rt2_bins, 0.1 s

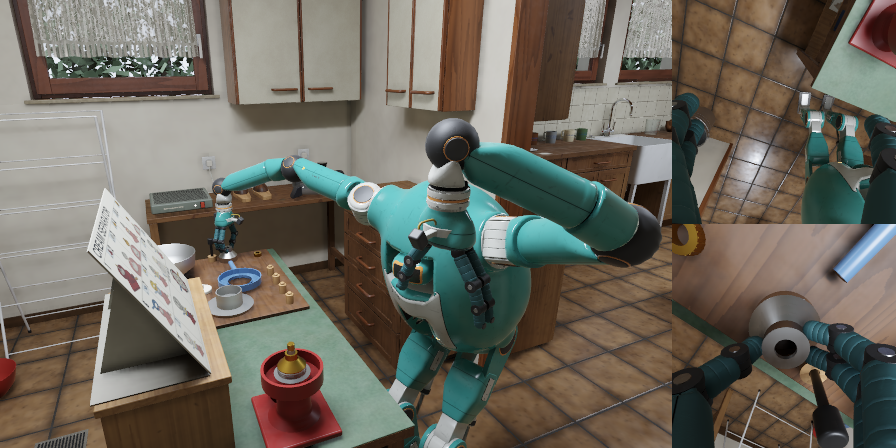R 306 -783 64, 1 0 -100, 88 48 1, 29, tips 0 -24 145, 12 23 146, -12 23 146. L 440 337 356, 0 -1 -100, 9 -100 1, 126, tips 0 75 145, 12 -74 147, -12 -74 147. Base. Camera 941 727 685, -58 -75 -32, -79 61 -1

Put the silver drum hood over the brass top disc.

0 129 129 133 128 128 128 227 128 126 129 128 130 128 128 129 129 128 128 128 128 128 128 0 128 128 128 128 128 128 128 128 128 128 128 128
